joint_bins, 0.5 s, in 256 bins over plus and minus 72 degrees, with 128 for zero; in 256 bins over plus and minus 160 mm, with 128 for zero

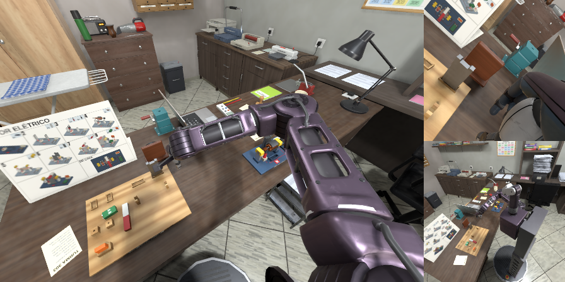R joints 92 24 -104 114 49 -69 82, 474 37 166, -1 -1 -100, 94 34 -2, 15, tips 13 20 105, 12 59 105, 5 36 62, -8 34 55, -18 33 50. Torso joints 662. Base. Head -13 46. Camera 130 -19 614, 68 -15 -72, -22 -98 0

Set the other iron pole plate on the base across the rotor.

125 97 130 80 138 138 113 46 128 128 128 128 128 128 128 128 128 128 128 128 128 128 128 127 128 128 128 128 128
